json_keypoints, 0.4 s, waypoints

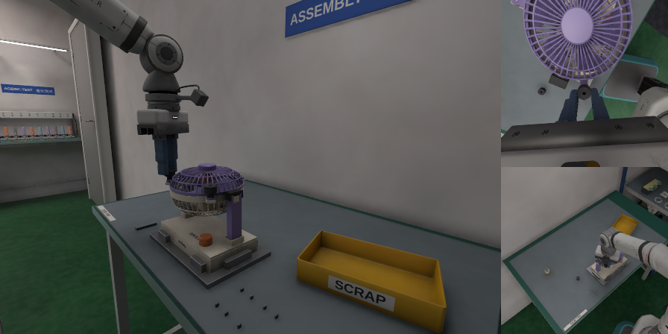R 442 -164 170, -1 0 -100, -96 -27 1, 20. Base. Camera 98 -593 275, 83 53 -19, 54 -84 1
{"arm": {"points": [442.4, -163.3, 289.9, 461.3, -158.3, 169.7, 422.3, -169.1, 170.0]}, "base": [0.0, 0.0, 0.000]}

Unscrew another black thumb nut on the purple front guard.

{"arm": {"points": [439.6, -165.2, 290.7, 444.7, -151.8, 170.6, 432.1, -179.0, 170.8]}}
